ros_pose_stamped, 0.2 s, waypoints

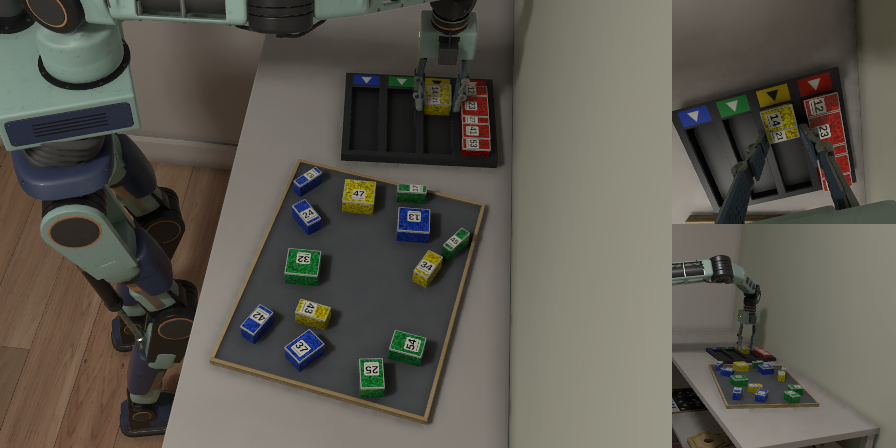R 636 -78 44, 0 0 -100, 96 -29 0, 54. Base. Camera 113 -1249 1288, 17 59 -79, 97 -25 2
pose: {position: {x: 0.6363, y: -0.0780, z: 0.0444}, orientation: {x: 0.804, y: 0.594, z: -0.001, w: 0.000}}
gripper: {position: 0.0543}
base: {forward: 0.0000, left: 0.0000, turn_left: 0.000}

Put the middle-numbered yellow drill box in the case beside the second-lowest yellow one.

pose: {position: {x: 0.6262, y: -0.1040, z: 0.0817}, orientation: {x: 0.780, y: 0.626, z: 0.000, w: 0.001}}
base: {forward: 0.0000, left: 0.0001, turn_left: 0.000}
